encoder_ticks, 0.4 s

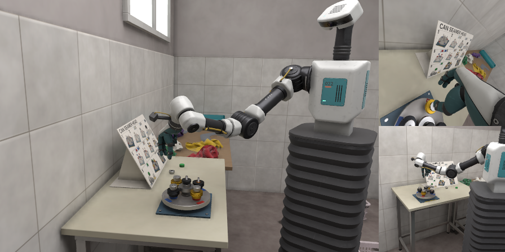R joints 48 20 56 -25 -111 92, 504 -506 1042, -1 1 -100, -43 -90 -1, 41, tips 15 19 124, 24 75 126, 7 75 126, -10 40 66, -21 39 59. Torso joints 450. Base. Camera 1339 199 1379, -80 -57 -20, -58 81 2
2590,2272,2683,1769,789,3098,41,15,19,124,24,75,126,7,75,126,-10,40,66,-21,39,59,450,0,0,2048

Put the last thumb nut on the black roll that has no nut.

2502,2411,2786,1894,783,3057,41,14,18,125,24,75,126,6,75,126,-10,41,67,-21,39,59,450,0,0,2048
